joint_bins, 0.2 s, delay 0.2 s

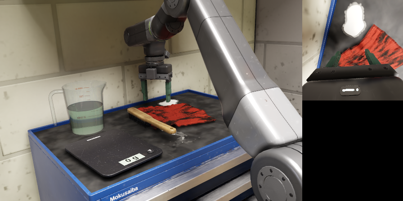R joints 2 53 47 0 81 49, 718 -88 44, 0 0 -100, -77 -63 0, 78. Torso joints 458. Camera -206 386 343, 86 -42 -28, -45 -89 -6

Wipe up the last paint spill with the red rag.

131 127 130 127 126 154 159 128
